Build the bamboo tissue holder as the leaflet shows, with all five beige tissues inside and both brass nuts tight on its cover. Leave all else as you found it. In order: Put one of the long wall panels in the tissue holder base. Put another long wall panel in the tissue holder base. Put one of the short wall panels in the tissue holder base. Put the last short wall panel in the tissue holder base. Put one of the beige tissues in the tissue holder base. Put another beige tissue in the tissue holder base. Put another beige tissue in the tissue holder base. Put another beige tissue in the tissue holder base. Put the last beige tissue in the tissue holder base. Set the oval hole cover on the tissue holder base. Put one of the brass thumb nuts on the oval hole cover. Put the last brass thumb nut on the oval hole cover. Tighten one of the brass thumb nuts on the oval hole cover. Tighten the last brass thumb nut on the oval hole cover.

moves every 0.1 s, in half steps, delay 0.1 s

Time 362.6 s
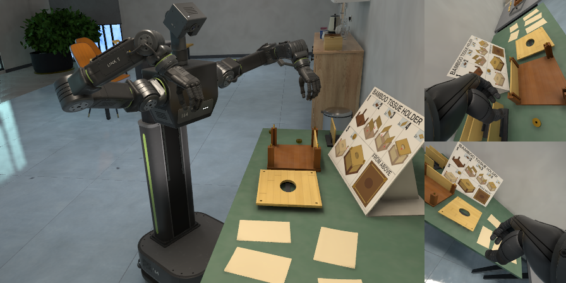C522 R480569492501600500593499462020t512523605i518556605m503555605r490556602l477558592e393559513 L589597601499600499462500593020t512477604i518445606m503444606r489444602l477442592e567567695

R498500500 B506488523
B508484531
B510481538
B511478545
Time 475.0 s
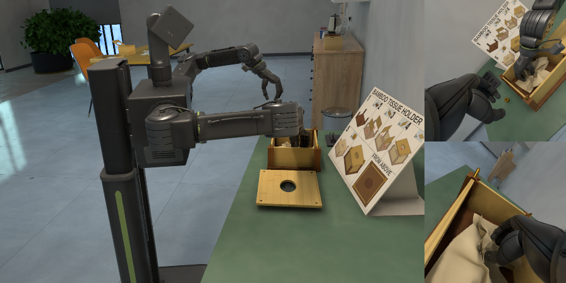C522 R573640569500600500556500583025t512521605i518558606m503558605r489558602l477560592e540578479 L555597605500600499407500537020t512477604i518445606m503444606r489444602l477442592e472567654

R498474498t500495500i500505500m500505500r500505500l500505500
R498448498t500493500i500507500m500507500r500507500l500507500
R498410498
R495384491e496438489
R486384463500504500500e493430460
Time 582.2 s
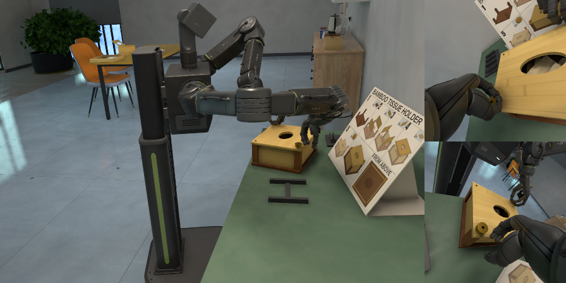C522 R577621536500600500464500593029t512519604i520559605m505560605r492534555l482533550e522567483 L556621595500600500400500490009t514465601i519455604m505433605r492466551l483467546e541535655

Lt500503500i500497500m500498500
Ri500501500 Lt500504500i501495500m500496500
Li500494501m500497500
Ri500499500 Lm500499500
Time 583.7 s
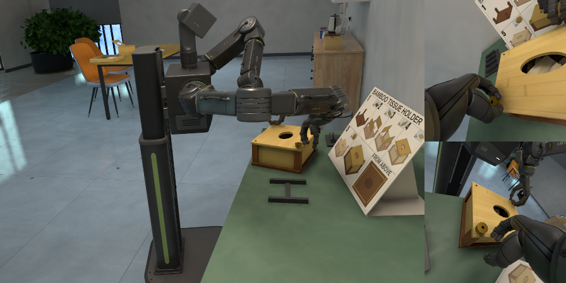C522 R577621536500600500464500593032t512517604i520561605m505562605r492534555l482533550e522567483 L556621595500600500400500490016t514470601i520448604m505435605r492466552l482467547e541535655

R471464501 L506474513i500502500e472466507
R449476501 L511492518e488484512
R441496500 L511514518t500503501i500499501e503504507
R449516499 L510522512t500508502i500492501m500499501r500500502l500500501
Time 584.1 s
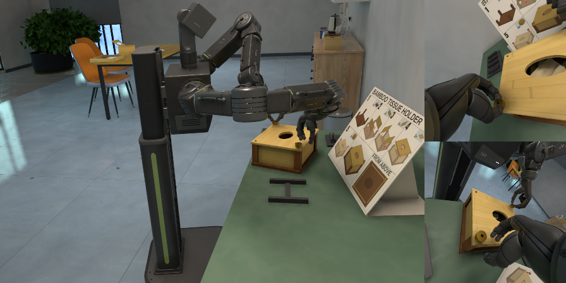C522 R572616536501600500464500593032t512517604i520561605m505562605r492534555l482533550e520566481 L557618597500600500400500490012t514470601i520450603m505440604r492466552l482467547e537530656

R467526500 L505522509i501488502
R483528503 L501522508i501485503l500500501
R493520503 Li501483504
Li501481505
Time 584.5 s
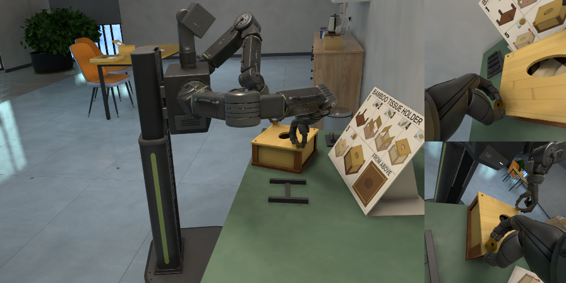C522 R567620535501600500464500593032t512517604i520561605m505562605r492534555l482533550e515568478 L558619597501600500400501490019t514477603i519452600m505439605r492466553l482467548e538531657

Li501479505
Rt500502500i500498500m500498500 Lt499501501i501484506m500502500r499500502l500500502
Rt500504500i500495500m500495500 Lt499498501i501492505m500505500
Li501494505
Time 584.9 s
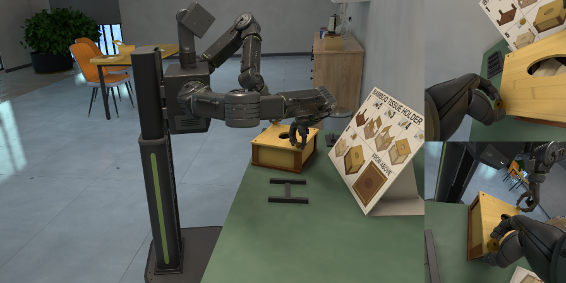C522 R567621535501600500464500593030t512518604i520560605m505561605r492534555l482533550e515569478 L558619597501600500400501490020t513478604i519450601m505440605r492466554l482467549e538531657

Rt500504500i500495500m500495500 L499518506t499496500i501494504m500505500
Rt500503500i500495500m500495500 Lt499500500i501494504m500504500
R500500502t500503500 Li501495504
Rt500503500i500499500m500501500
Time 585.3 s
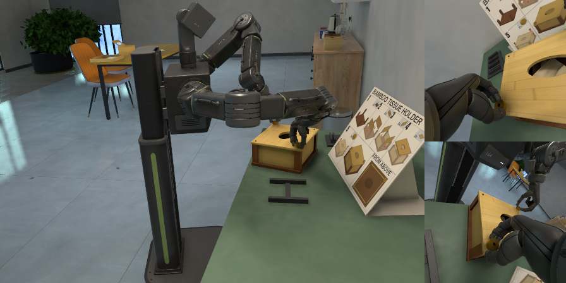C522 R567621536500600500464500593020t513523604i520556606m505556606r492534555l482533550e515569478 L558618598502600500401502490017t513479605i519453601m505446605r491466555l482467550e538531657

Rt500502500i499498499m500498499 Lt500492498i501492504m500502499
Rt501508498i499494498m500495498r500500498l500500498 Lt501490498i501492504m500503499r500500498l500500499
Rt501514495i498490497m500490496l501500498 Lt501490498l501500498
Rt502516495r500500497 Li501493503r500500497
Ri499490497m500491496l501500498 Ll501500498
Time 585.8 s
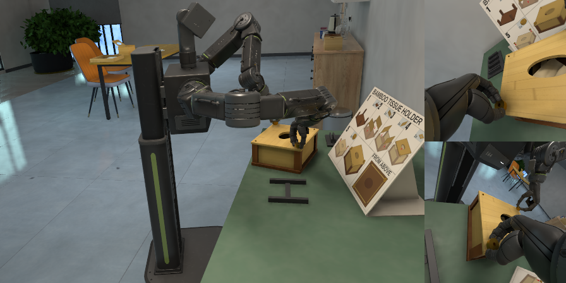C522 R567621536500600500464500593018t513524604i520555605m505555605r492534554l482533549e515569478 L558618598502600500401501490015t513477604i519452601m505447605r491466554l482467549e537531657

Rm499491497r500500498
Rr500500498l500500498
Rr500500498l500500498
hold
Rt502515495r499500498l500500498
R500500502500502500500 L497518506501502504500
R500500502500520500500 L497518506502520502500
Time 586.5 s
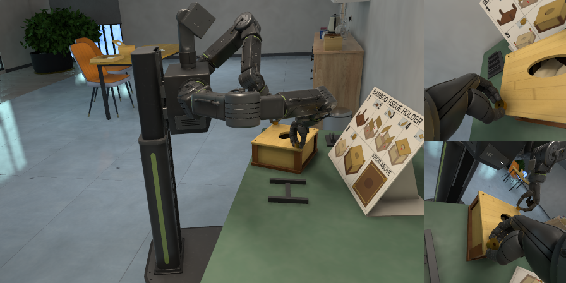C522 R567621536500600500464500593017t513525604i521554605m504554605r492534550l482533545e515569478 L558618598501600500400501490015t513476604i519452601m505447605r491466552l482467547e537531657

R500500502500544500500i498491498r500501498l500501499 L497518506502544502500e515526543
R500500502500580500500 L497518506502580502500e518542584
R500500502500612500500 L499520506501610504500e509548611
R500500502500632500500 L499520506502632502500e496542615
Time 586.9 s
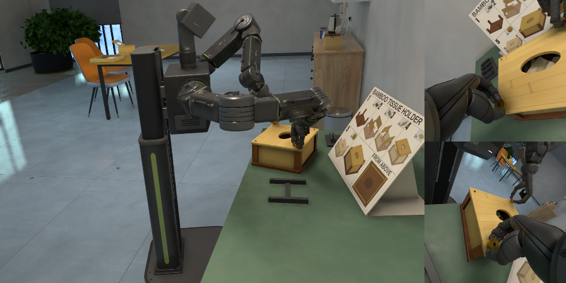C522 R567621536500600500489501599017t512525604i521553605m504554605r492535548l482534544e511570476 L558618598501600500401501516015t513476604i519452601m505447605r491466552l482467547e538533663

R498500502502640498500 L499520508502642502500e483524595
R500500502504628499500 L499520508502630500500
R500500502505610497500 L499520508500612500500
R500500502503594496500 L501520506500594500500e495506515
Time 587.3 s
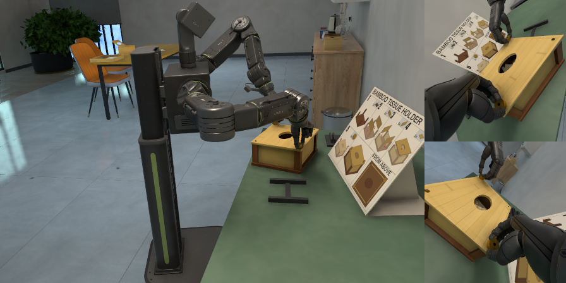C522 R567621536500600499562501578016t512525604i521553605m504554605r492535548l482534544e496575471 L558618598500600501441499581015t513475604i519451601m505446605r491466552l482467547e534534679

R500500502502590498500 L503520505500588500500e525568545
R500500502500598498500 L505518505500594500500e552646574
R502500502500608500500 L505518507500606502500e559674567
R502500502500620500500 L503518507500622502500e557666532
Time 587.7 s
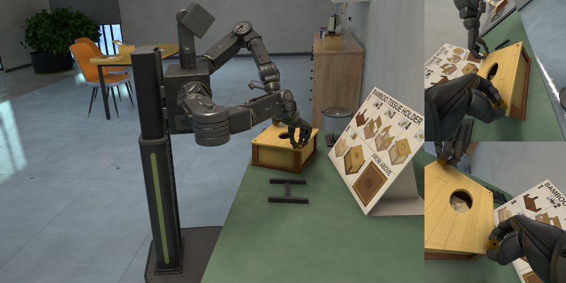C522 R567621536500600500589500545016t512525604i521554605m504555605r492535548l482534544e494576471 L558618598501600501479499598014t514476604i519452601m505447605r491466552l482467547e536542685

R502500502500632498500t503513496i498492497r500501499l500501499 L503518507500634502500t499493498i500495503r500499499e555640489
R501500504500626498500t501506499i499496499m500496499r500501500e601424540 L501518504497628504500t499498500i500499502m500501500e549606462
R501500504500608498500t500499500i500501500m500501500r500499500l500500501e598392556 L501520504497610504500t500502501i500501500m500501500r500501500e539574450
R500500502498562498500r500499500l500499501e557406543 L501518504498562502500t500503501i500500499m500499500r500501501
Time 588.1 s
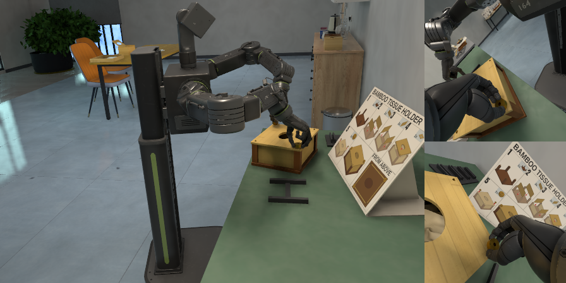C522 R567621536500600502597501474018t510524604i521554605m504555605r492535547l482535543e508566476 L558618598500600501550499586014t514475604i519451601m505446605r491466552l482467547e546566685

R498500498496508497500t502499500i500502500m500502500 L501518504498508500500t500503500i500499500m500498500
R498500498496450499500t502499500i500503500m500502500e452528475 L499518506500448498500t500503500i500498502m500497500
R498500500498404500500t501497500i500505500m500503500e418586457 L499516506502404498500t500504500i500496503m500496500
R500500500498382500500t501494500i500508500m500505500r500500502l501499503 L501516504502382500500t500504500i500494504m500496500
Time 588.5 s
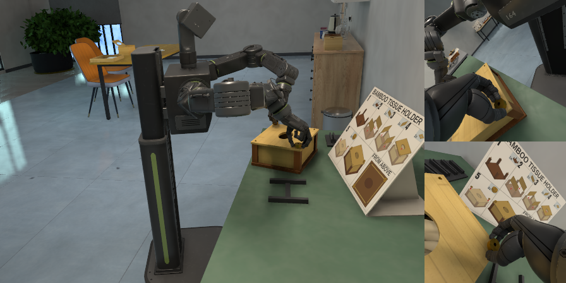C522 R567621536500600500598500478022t511522604i521556605m504558605r492534547l481534544e508561477 L558619598500600500547500588019t514479605i519451599m505444605r492467552l482467547e546567685

R501500496498376498500t501495500i499507500m501504500r500500504 L501518504500376500500i500492504e455388512
R503500496501382496500i499506500m501502500r500499504 L501518504498382500500i500491505m500499500e451348469
R505500497501390496500 L501518506498392500500i501489506e455356447
R506500499503400496500r500500502l500500501 L499518508498402502500i501487507e474416461
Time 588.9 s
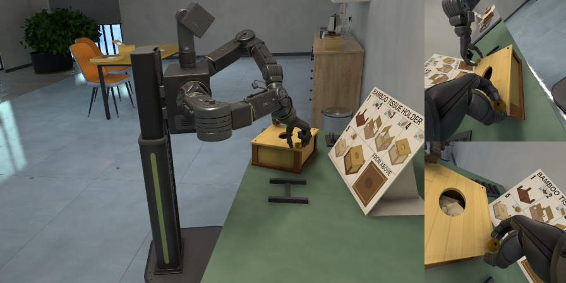C522 R566621536499600499591501541034t512517604i519564605m505563606r492534551l482533547e496574471 L558619598501600501484499599023t514482605i519453598m505441605r492467552l482467547e540551688

R506500501502404498500r500500502l500500501 L498518510498406502500i501485507e496476477
R503500505500394500500i501499500m501498499l500500501e532492506 L499520508498394500500i501483508
R501500506500378500500i501500500m502497499r500500503l500500503 L501520506500376498500t499497500i502480509m500502500r500500503l500500503
R501500506500364500500t500506501i501494501m501495500 L503520505501362496500t499493500i501489508m500505500
